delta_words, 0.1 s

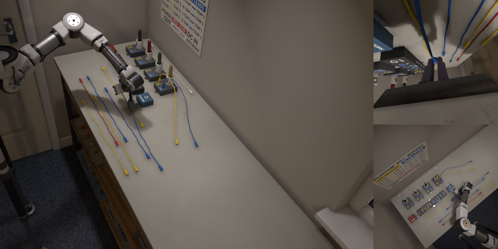R -224 1128 1387, -41 72 57, -81 0 -59, 10. Base. Camera 2047, 7 69 72, 99 -10 0

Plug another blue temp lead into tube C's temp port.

R right 8 up 20 away 14 tipnear 5 ccw 7 tipright 4 close 10
